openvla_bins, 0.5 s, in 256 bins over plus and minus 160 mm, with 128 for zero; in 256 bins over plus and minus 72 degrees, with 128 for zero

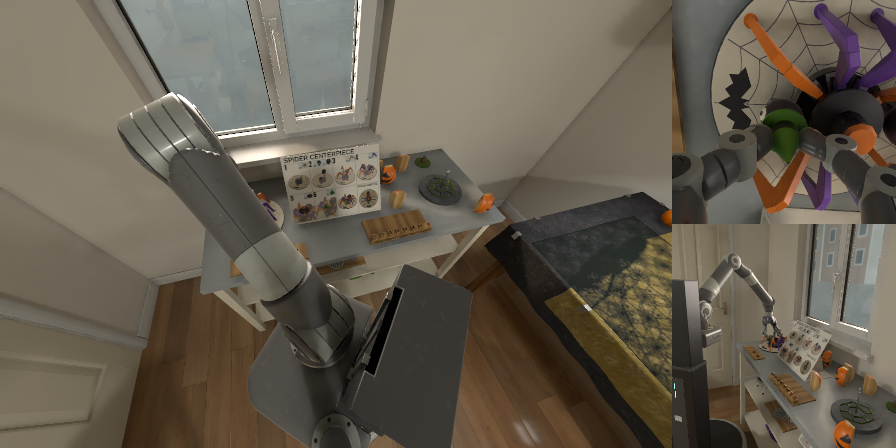R -362 -20 934, -1 56 83, -32 -79 53, 17, tips 0 -20 175, 30 95 176, 0 20 177, -30 99 175. Base. Head -63 53. Camera 829, 0 -60 -80

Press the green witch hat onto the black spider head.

128 131 132 128 128 128 4 128 128 128 128 128 128 128 128 128 128 128 128 128 128 128 128 128
